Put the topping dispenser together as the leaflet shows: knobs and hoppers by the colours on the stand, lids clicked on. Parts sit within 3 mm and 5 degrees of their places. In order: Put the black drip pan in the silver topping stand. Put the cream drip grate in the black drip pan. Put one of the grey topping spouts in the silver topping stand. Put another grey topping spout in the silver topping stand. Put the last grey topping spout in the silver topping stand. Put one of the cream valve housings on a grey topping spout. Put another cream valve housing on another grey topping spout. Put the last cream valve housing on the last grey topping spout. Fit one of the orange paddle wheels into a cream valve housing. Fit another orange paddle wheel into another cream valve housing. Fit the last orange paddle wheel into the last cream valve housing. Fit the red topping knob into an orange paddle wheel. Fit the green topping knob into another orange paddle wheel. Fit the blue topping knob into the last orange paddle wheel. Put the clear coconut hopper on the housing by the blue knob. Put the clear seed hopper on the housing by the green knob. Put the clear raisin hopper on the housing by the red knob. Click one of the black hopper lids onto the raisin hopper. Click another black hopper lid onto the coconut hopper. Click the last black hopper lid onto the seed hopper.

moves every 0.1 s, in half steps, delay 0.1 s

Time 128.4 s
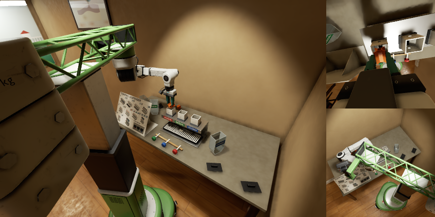C534 R503656501500600500579500439032e442601556

hold
R500500500
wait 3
R500502500
R499506501502500504500
R497510500503500506500
R497510500506502506500
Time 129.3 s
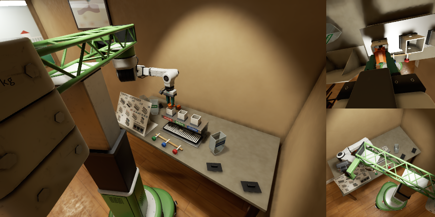C534 R503657501499600500579501439032e442602556

R500510500504502504500
R500510500504500504500
R500512500503500506500
R500512500503500506500
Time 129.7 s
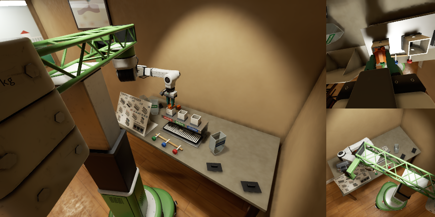C534 R503660501495600504579507439032e446602556

R500510500504500504500
R499510499
R499510499
R500512500
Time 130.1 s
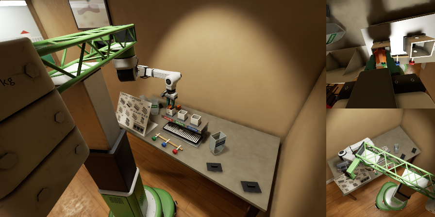C534 R502662501492600506578510439032e448603555

R501512499
R501510499
R500510500
R500510500
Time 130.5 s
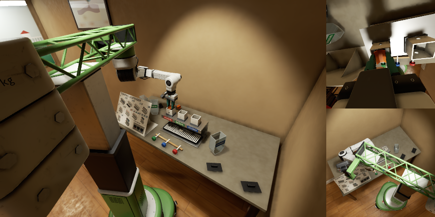C534 R503664501493600506578510439032e448604555

R501508499
R504502498499500499500
R504502498493500493500
R501506499488500486500
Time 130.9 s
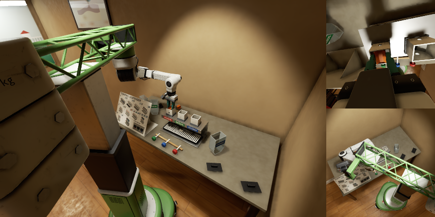C534 R503666501493600505578509439032e446605555

R499508499490500488500
R499508499e479502499
R500510500e496498502
R499512501
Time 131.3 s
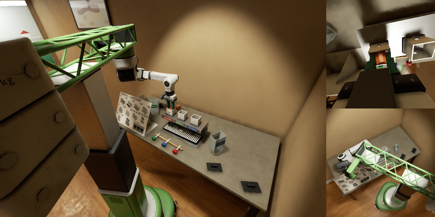C534 R503668501500600500579500438032e440606554

R499510501
R500508500
hold
R500502500
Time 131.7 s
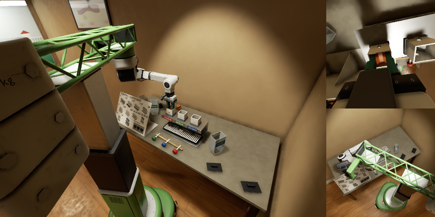C534 R503670501500600500579500438032e440607554

hold
hold
hold
R500500500500500500510
R500500500500500500504
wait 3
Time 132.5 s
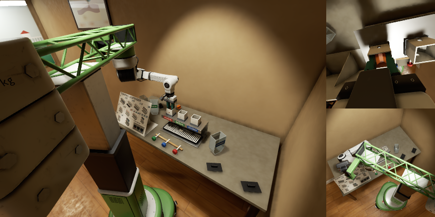C534 R503670501500600500579500438034e439607554

hold
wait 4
R500498497500500500494
hold
R500498500
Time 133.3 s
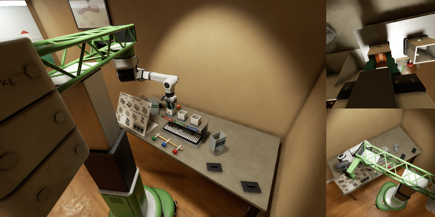C534 R503670501500600500579500438030e440607554

hold
hold
hold
R500490500
R500474500
